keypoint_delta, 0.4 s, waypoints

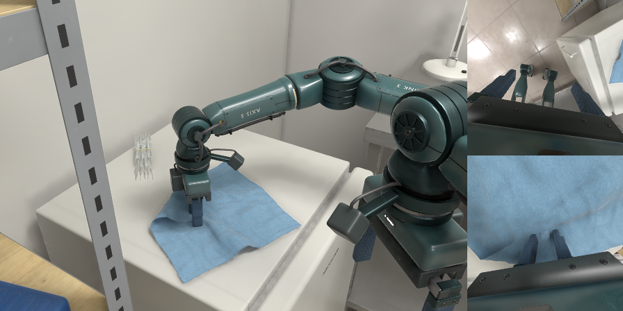R -77 600 697, 0 100 -2, 25 -1 -97, 31. L 172 381 318, 0 100 0, -25 0 97, 110. Camera 614, 0 54 84, 100 0 0

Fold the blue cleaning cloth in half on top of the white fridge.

R496502511505500483495500521 L500500500
